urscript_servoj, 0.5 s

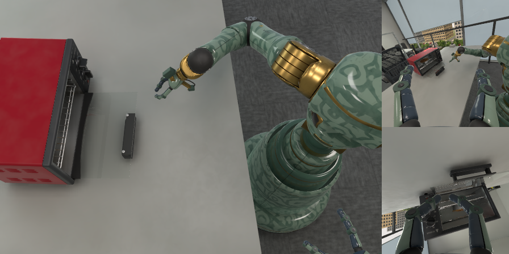R joints -34 40 56 137 39 -78 -40, 274 -447 100, 59 -42 -69, 71 68 19, 10, tips 0 -11 96, 0 10 97. L joints 72 29 -14 97 -53 83 -136, 382 66 386, -21 -97 -7, -93 22 -29, 83, tips 0 50 96, 0 -49 97. Torso joints 260. Camera 583 -72 1014, -29 -24 -93, -64 77 1
servoj([-0.5853, 0.7036, 0.9819, 2.3947, 0.6759, -1.3590, -0.6921]) # right
rq_move(224) # right
set_thumb([0.000, -0.011, 0.096]) # right
set_index([0.000, 0.010, 0.097]) # right
servoj([1.2638, 0.4978, -0.2521, 1.6895, -0.9274, 1.4553, -2.3691]) # left
rq_move(0) # left
set_thumb([0.000, 0.050, 0.096]) # left
set_index([0.000, -0.049, 0.097]) # left
set_torso([0.260])

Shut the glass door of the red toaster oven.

servoj([-0.5219, 0.7105, 0.7886, 2.1747, 0.5549, -1.1601, -0.7165]) # right
set_thumb([0.000, -0.012, 0.096]) # right
set_index([0.000, 0.010, 0.096]) # right
